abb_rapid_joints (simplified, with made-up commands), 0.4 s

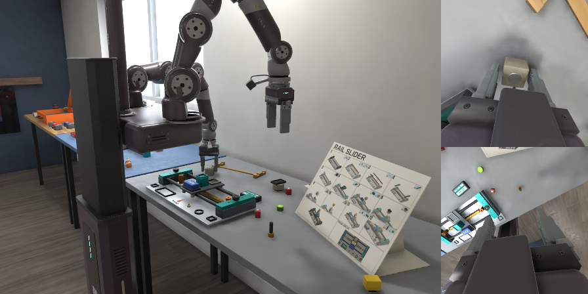R joints 34 15 -1 134 0 32 -14, 302 -352 359, 0 0 -100, -35 -94 0, 81. L joints 10 83 -3 85 0 15 35, 480 265 31, 0 0 -100, 72 -70 0, 56. Torso joints 871. Base. Camera -498 -1096 567, 59 77 -24, 79 -61 -1
T_ROB_R: MoveAbsJ [34.2,15.3,-1.2,133.6,0.0,31.9,-13.8], v10, fine, tool0;
T_ROB_R: g_MoveTo 81.1;
T_ROB_L: MoveAbsJ [10.3,83.1,-3.1,84.5,0.0,15.5,35.5], v10, fine, tool0;
T_ROB_L: g_MoveTo 55.7;
Set_torso [871.3];
Set_base [0.0,0.0,0.0];

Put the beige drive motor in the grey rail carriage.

T_ROB_R: MoveAbsJ [34.2,15.3,-1.2,133.6,0.0,31.9,-13.7], v10, fine, tool0;
T_ROB_L: MoveAbsJ [10.4,83.9,-3.0,83.7,0.0,15.2,35.4], v20, fine, tool0;
T_ROB_L: g_MoveTo 15.7;
Set_base [0.0,-0.1,0.0];
